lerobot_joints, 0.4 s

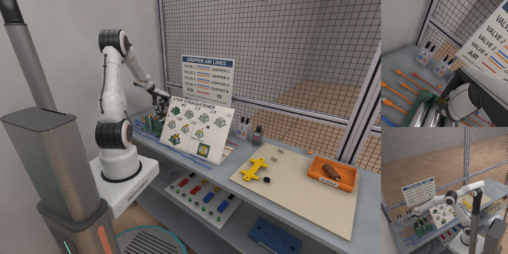R joints -24 22 106 -58 38 69, 665 194 116, 0 -1 -100, 96 -29 0, 4, tips 21 47 176, 23 81 179, 9 64 89, -14 61 80, -31 59 72. Torso joints 571. Base. Camera -408 -561 640, 80 39 -45, 43 -90 -2
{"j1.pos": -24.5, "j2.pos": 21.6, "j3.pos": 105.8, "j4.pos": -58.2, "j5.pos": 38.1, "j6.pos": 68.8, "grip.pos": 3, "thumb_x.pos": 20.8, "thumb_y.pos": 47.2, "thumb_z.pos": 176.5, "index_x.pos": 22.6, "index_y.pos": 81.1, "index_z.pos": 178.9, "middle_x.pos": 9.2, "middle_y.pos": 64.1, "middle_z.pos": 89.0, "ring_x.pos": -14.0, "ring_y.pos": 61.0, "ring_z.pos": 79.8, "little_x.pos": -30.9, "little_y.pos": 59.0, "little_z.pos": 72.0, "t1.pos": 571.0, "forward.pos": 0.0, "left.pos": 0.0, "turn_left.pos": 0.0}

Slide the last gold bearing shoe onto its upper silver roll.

{"j1.pos": -24.5, "j2.pos": 21.6, "j3.pos": 105.7, "j4.pos": -57.9, "j5.pos": 38.2, "j6.pos": 68.4, "grip.pos": 7, "thumb_x.pos": 20.7, "thumb_y.pos": 42.0, "thumb_z.pos": 176.2, "index_x.pos": 22.2, "index_y.pos": 87.2, "index_z.pos": 178.6, "middle_x.pos": 9.1, "middle_y.pos": 64.0, "middle_z.pos": 89.4, "ring_x.pos": -14.3, "ring_y.pos": 60.8, "ring_z.pos": 80.4, "little_x.pos": -30.6, "little_y.pos": 58.5, "little_z.pos": 72.9, "t1.pos": 571.0, "forward.pos": -0.2, "left.pos": 0.0, "turn_left.pos": 0.0}
